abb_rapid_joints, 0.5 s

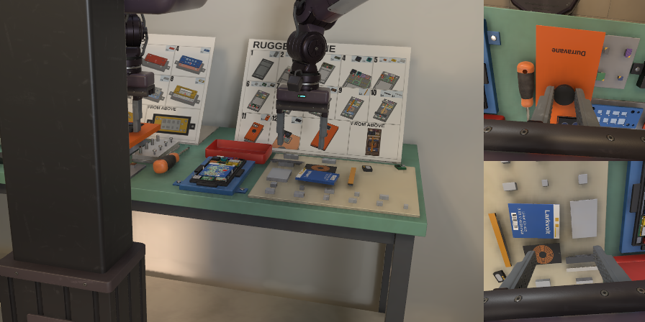R joints 68 41 -95 84 -68 -14 131, 483 -221 932, 0 0 -100, 1 100 0, 80. L joints 71 41 -100 102 -70 -19 149, 411 157 953, 0 0 -100, 0 100 0, 28. Torso joints 911. Base. Camera -723 -377 1283, 92 22 -31, 24 -97 2
T_ROB_R: MoveAbsJ [68.2,41.5,-94.9,83.6,-68.4,-14.1,130.6], vmax, fine, tool0;
T_ROB_R: g_MoveTo 79.7;
T_ROB_L: MoveAbsJ [71.2,40.8,-100.1,101.6,-70.4,-18.7,148.9], vmax, fine, tool0;
T_ROB_L: g_MoveTo 28.1;
Set_torso [910.5];
Set_base [0.0,0.0,0.0];

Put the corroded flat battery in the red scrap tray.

T_ROB_R: MoveAbsJ [65.2,31.4,-94.2,92.4,-73.1,-21.8,149.0], vmax, fine, tool0;
T_ROB_L: g_MoveTo 0.1;
Set_base [-0.2,0.0,0.0];
